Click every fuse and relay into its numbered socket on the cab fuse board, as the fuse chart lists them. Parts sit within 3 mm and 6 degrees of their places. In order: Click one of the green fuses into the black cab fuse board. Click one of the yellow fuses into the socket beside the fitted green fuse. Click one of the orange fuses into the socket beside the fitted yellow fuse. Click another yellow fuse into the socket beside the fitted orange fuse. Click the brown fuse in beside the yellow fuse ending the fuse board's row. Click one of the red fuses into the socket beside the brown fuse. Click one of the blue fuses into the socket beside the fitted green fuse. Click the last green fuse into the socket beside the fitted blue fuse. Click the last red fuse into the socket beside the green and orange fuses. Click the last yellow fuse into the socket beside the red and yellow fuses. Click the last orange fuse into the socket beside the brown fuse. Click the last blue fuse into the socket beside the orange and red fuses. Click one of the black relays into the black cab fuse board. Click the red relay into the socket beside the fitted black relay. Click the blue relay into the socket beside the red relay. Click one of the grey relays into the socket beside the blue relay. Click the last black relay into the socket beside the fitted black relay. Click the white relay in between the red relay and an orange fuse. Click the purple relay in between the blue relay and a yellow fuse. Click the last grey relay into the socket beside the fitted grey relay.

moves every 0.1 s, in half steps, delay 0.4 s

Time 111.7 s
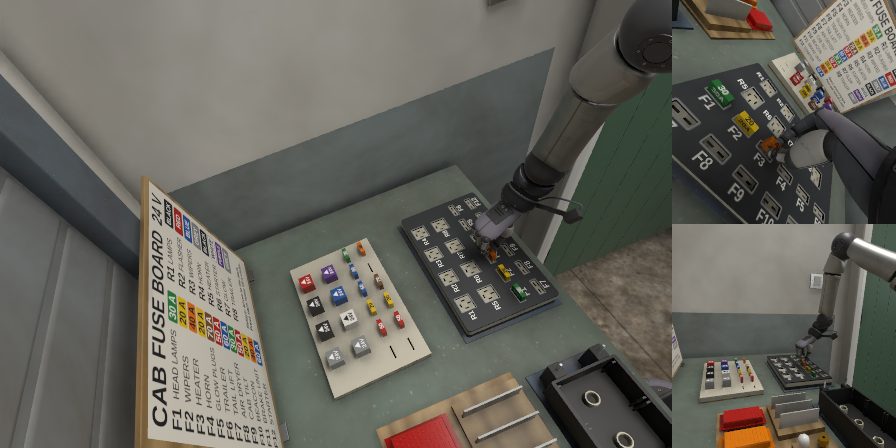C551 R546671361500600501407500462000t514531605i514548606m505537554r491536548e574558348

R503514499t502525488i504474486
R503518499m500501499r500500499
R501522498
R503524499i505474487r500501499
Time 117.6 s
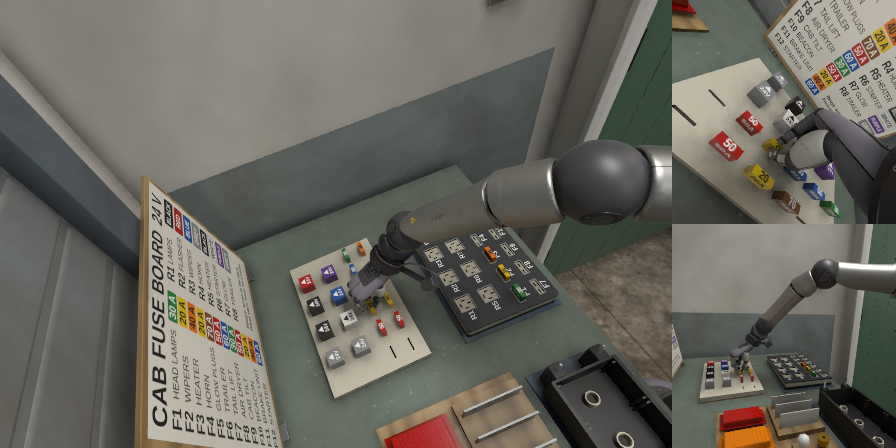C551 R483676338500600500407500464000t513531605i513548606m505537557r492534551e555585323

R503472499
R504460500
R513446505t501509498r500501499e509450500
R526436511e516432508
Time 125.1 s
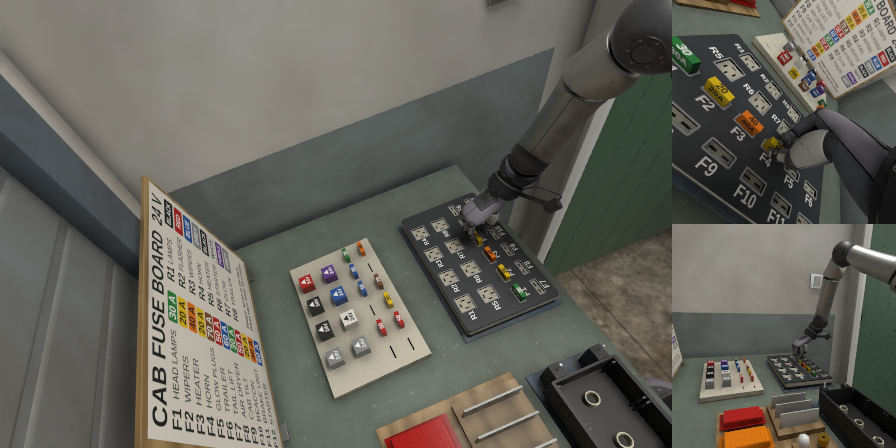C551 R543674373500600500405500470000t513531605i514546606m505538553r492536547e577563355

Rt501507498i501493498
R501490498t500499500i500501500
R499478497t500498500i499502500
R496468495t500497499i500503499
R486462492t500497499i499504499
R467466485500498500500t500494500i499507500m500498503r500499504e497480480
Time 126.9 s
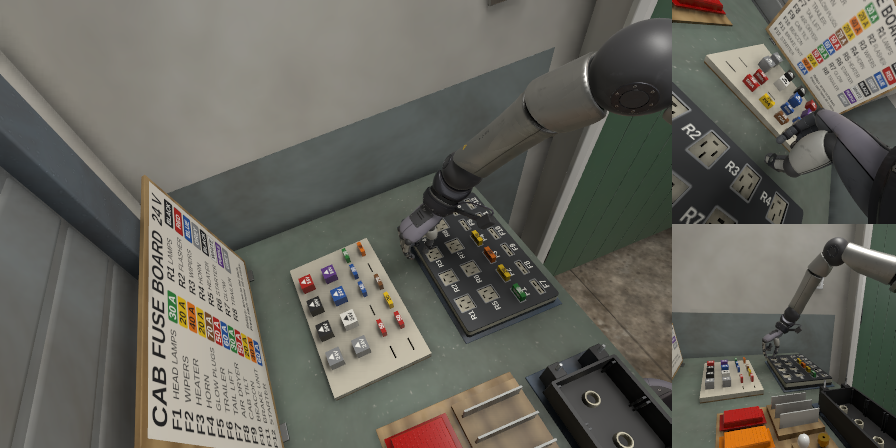C551 R508666361500600500406500466009t513523604i513555605m506535561r492534555e566564341

R464516483
R482514491
hold
hold
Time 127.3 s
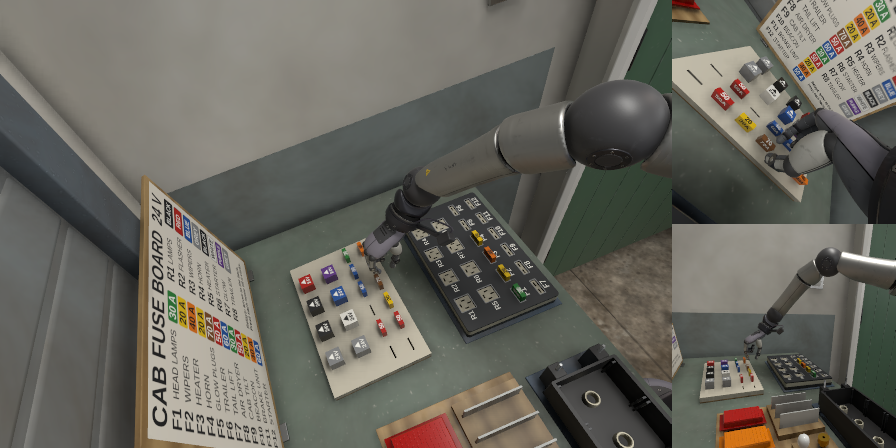C551 R491667354500600500406500465010t513523604i513555605m506536562r492534555e559574333

hold
R503500499
hold
hold
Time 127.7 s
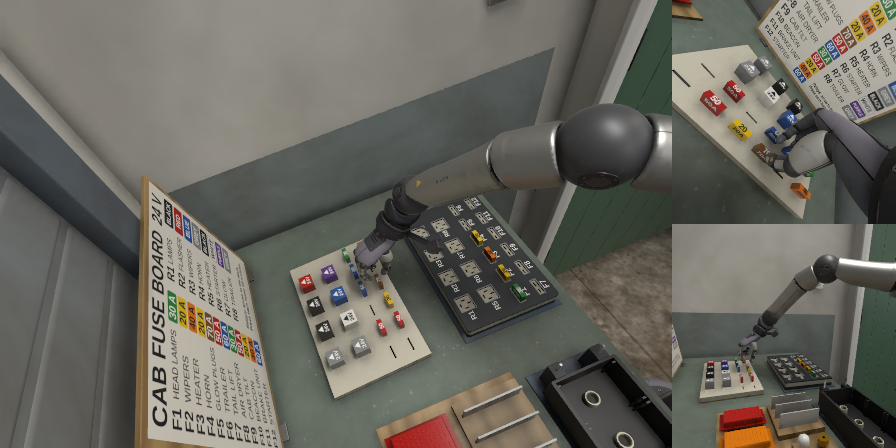C551 R488669353500600500407500464010t513523604i513555605m506536562r492534555e558580332

hold
hold
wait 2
R503496499
hold
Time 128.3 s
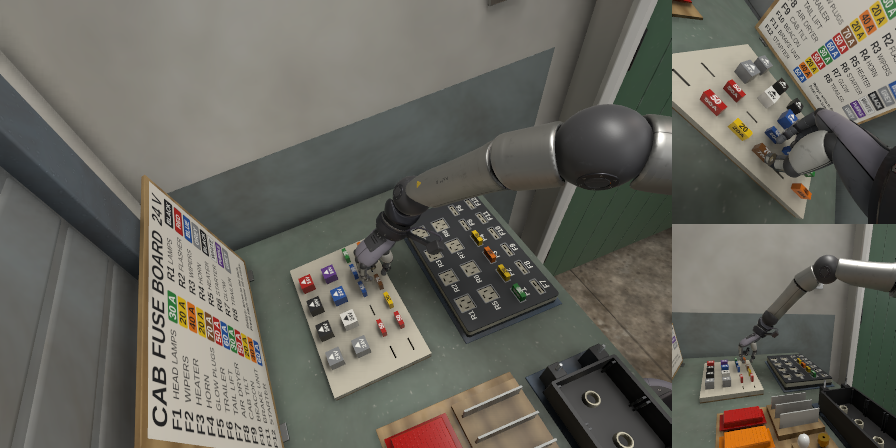C551 R488670353500600500407500464010t513523604i513555605m506536562r492534555e558580332

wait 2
R503508499
R503518499500502500500
R502528501
R502528501t499504500i500495500
R502524501
R503516499t500504500i501494500
Rt500504500i501494500
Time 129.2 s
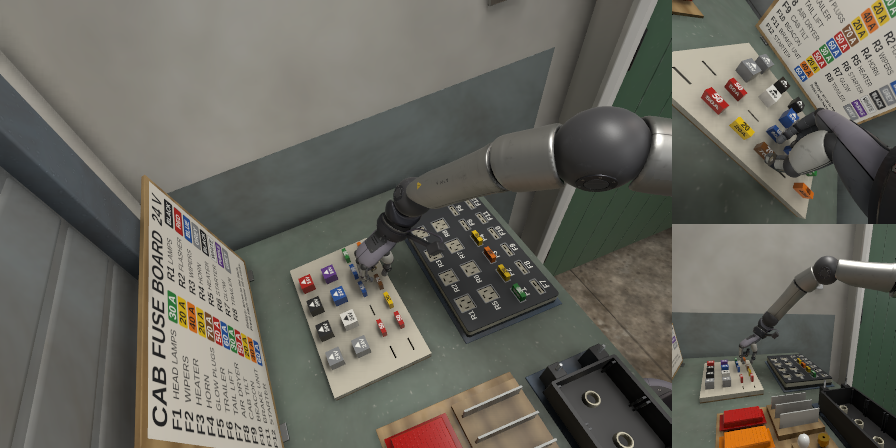C551 R488671353500600500406500465010t513523604i513555605m506536562r492534555e557581332

R501504498t500504500i501494500
Rt500504500i501494499
Rt500502499i500496498
Rt501507498i501493497m500500498r500500498
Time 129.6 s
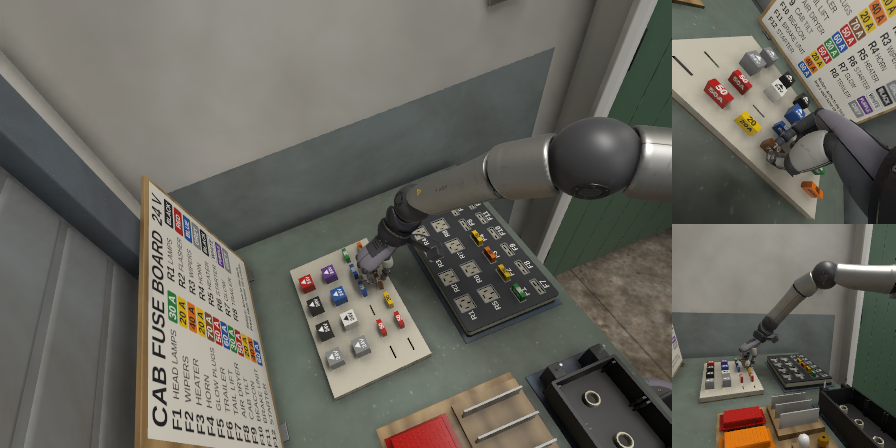C551 R488675353500600500406500465003t513527604i513549606m506537562r492534555e557585332

Rm500500497
Rt501508498i501493498r500500497
Rm500500497
hold
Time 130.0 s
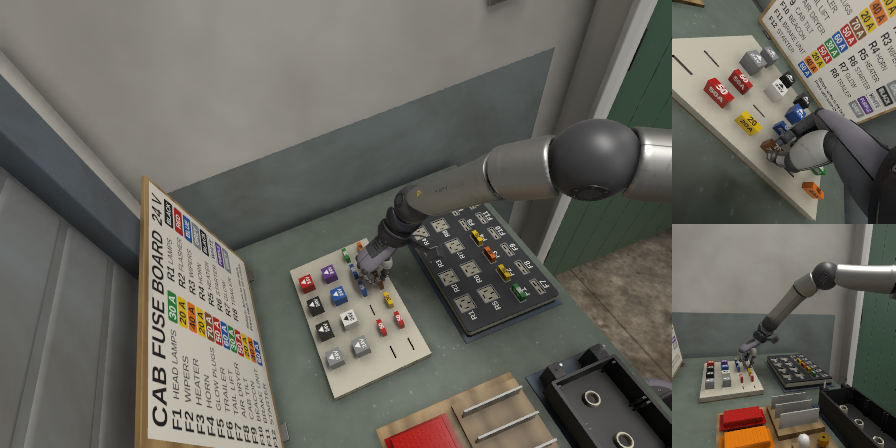C551 R488676353500600500406500465001t513528605i514547606m506537562r492534555e557585332

Ri501492497m500500497r500500498
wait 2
R503492499m500501498r500501498
R503486499
R501476498
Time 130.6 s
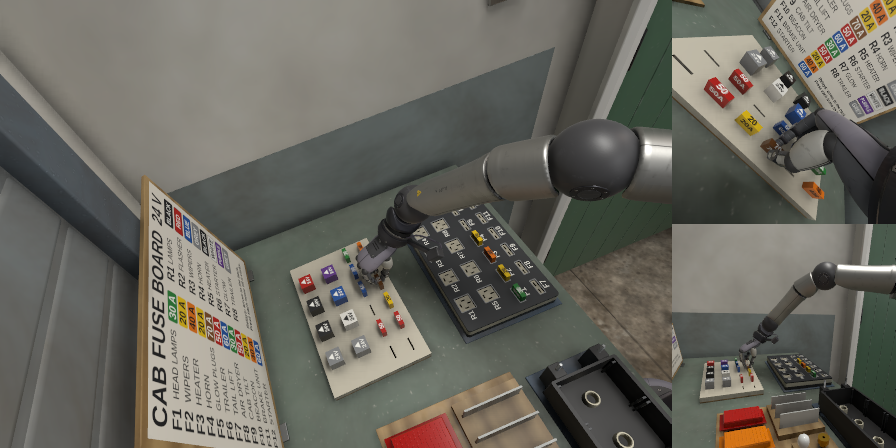C551 R488676353500600500406500465000t513529604i514546605m506537556r492534551e557586332

R504466497
R509450500r500501499
R519440508
R537440520e520432513
R559448534e528430528
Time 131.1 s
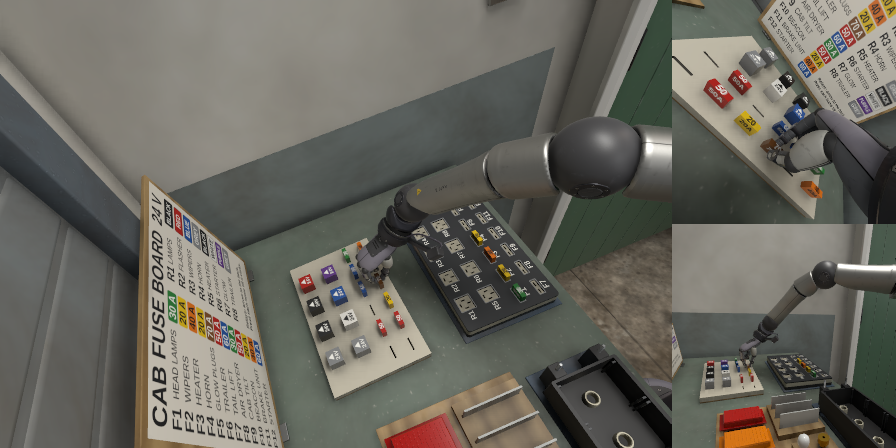C551 R488675353500600500406500465000t513529604i514546605m506538555r492535549e557584332

R585464550500502500500e536432544
R604480560e543440552
R616490566e548448559
R623496568e549458560
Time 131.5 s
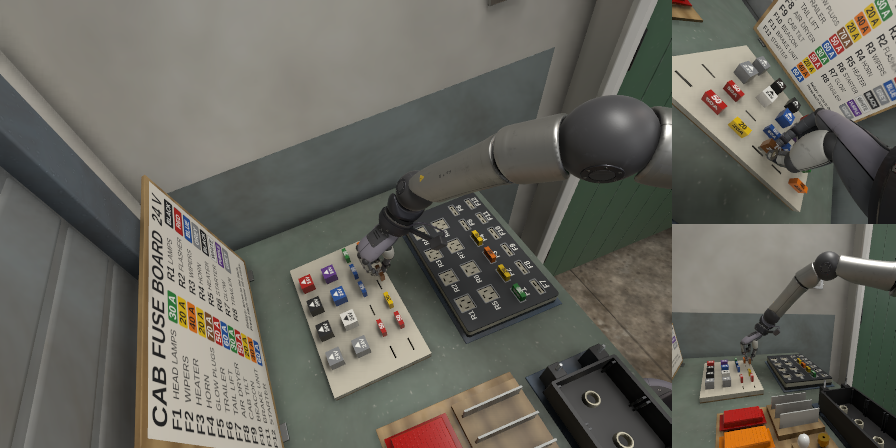C551 R490667354500600500406500465000t513529604i514546605m506538554r492536548e558576332

R624498568499502497500e549466558
R623500570
R620502568
R613504565500502500500
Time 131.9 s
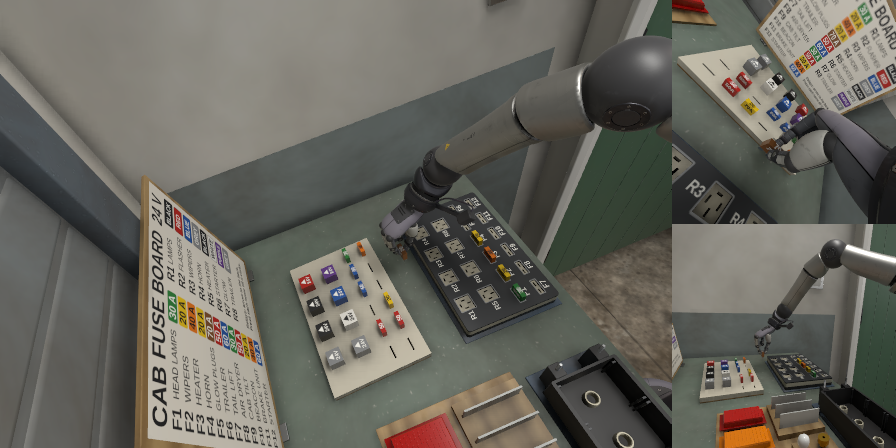C551 R504662363499600500406499466000t513529604i514546605m506538554r492536548e565566340

R600512555
R580520545
R555526529
R532526517
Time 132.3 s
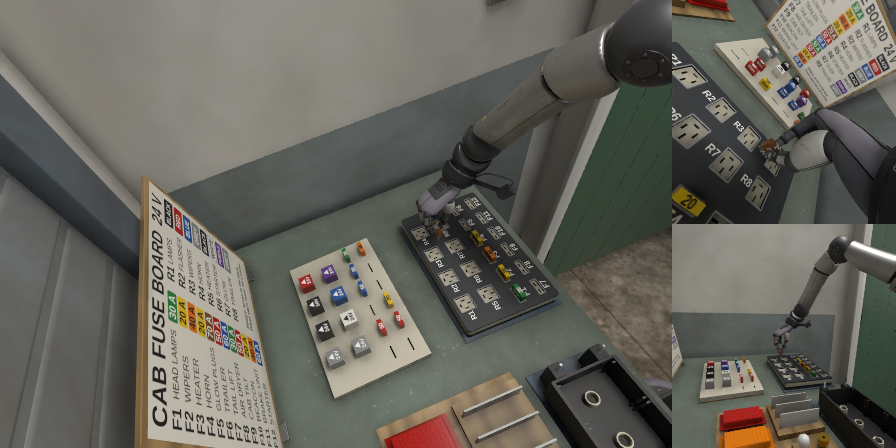C551 R523662375500600500406500467000t513529604i514546605m506538554r492536548e572561348

R514520508
R506514501
hold
R501504498
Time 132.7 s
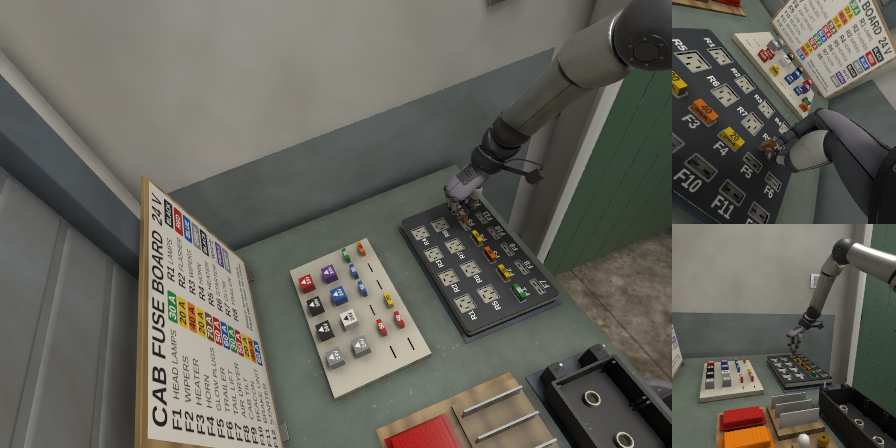C551 R537665383499600500405499468000t513529604i514546605m506538554r492536548e577561354

Re505502507
hold
hold
hold
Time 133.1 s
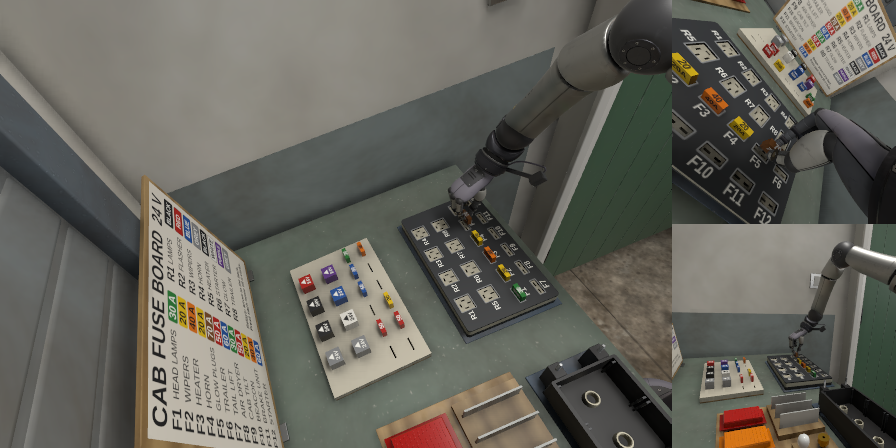C551 R539668384500600500405500467000t513529604i514546605m506538554r492536548e577563356

hold
hold
hold
R499498497
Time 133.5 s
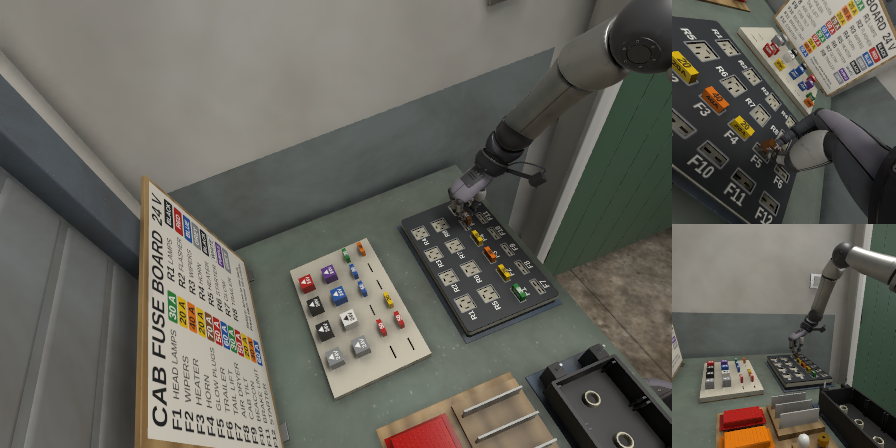C551 R539668384500600500405500468000t513529604i514546605m506538554r492536548e578563357

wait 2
R501500498500504500500
R501504498500508500500
R501506498500508500500
R501510498
R501510498
R503512499
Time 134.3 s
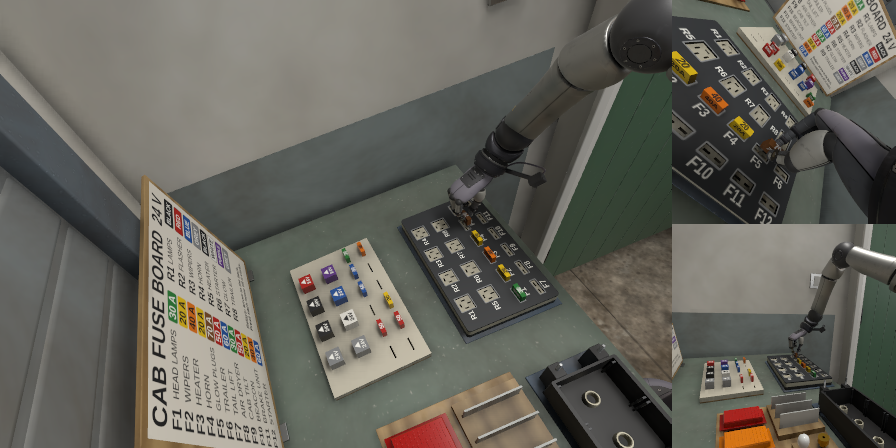C551 R539668384500600500405500468000t513529604i514546605m506538554r492536548e578563357

hold
hold
R501502498i501493498
hold
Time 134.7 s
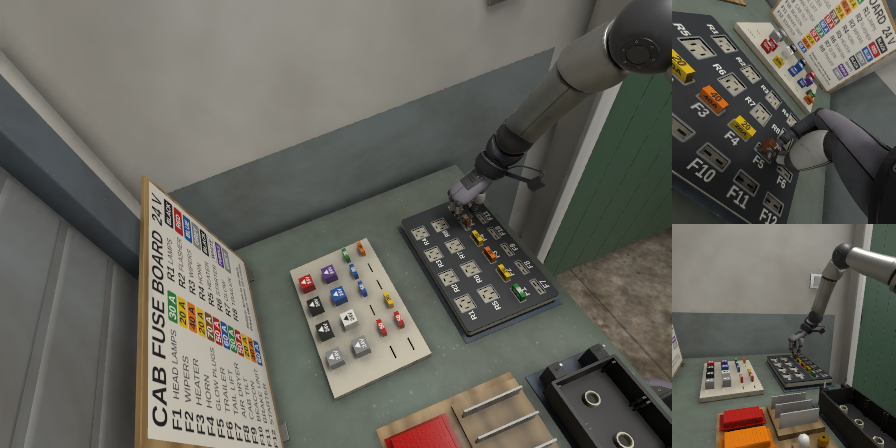C551 R538670384500600500404500471000t513529604i514546605m506538554r492536548e578564357

hold
R501504498t501514495i502487495
R501506498t502522490i504479490
R501512498t503525488i505476487
